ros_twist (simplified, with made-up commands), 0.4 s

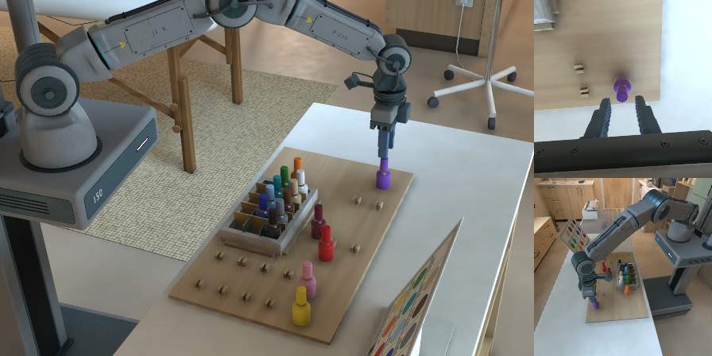R 663 330 114, 1 0 -100, 10 100 0, 32. Base. Camera 897 -1148 1043, -27 78 -56, 95 31 -3

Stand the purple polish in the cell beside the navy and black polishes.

twist: {linear: {x: -0.003, y: -0.002, z: -0.076}, angular: {x: 0.00, y: 0.00, z: 0.00}}
gripper: {position: 0.032}
cmd_vel: {linear: {x: 0.000, y: 0.000}, angular: {z: 0.000}}
